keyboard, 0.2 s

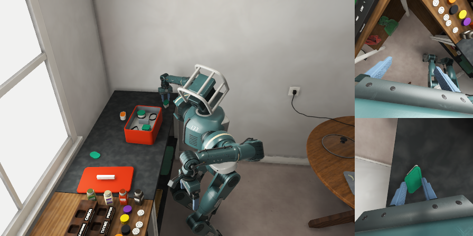R -126 1290 2070, -1 100 -1, -93 -1 -38, 39. L 28 983 804, 0 100 0, -39 0 92, 110. Base. Camera 1351, -1 58 81, 100 2 0

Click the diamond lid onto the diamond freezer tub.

R> f1 x8
